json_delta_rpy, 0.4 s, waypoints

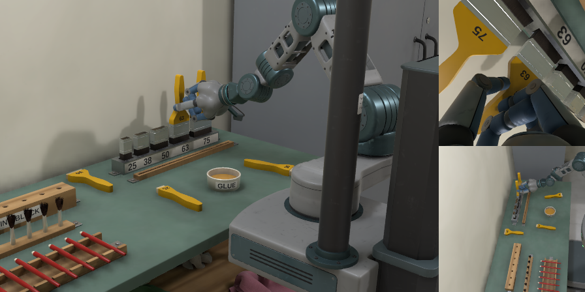R 674 -222 140, 93 8 -35, -7 100 3, 12, tips 0 -17 159, -15 0 128, 0 14 159, 23 0 97. Base. Camera -534 1012 615, 62 -72 -33, -75 -66 2

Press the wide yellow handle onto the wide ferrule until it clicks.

{"arm": {"position": {"x": -1.0, "y": 0.0, "z": -3.3}, "rotation": {"roll": 0.1, "pitch": 1.0, "yaw": 0.0}, "grip": 0.21, "thumb": {"thumb_x": 0.0, "thumb_y": -14.1, "thumb_z": -2.3}, "index": {"index_x": -3.3, "index_y": 0.0, "index_z": -3.2}, "middle": {"middle_x": 0.0, "middle_y": 10.1, "middle_z": -0.3}, "ring": {"ring_x": 0.8, "ring_y": 0.0, "ring_z": 1.8}}}
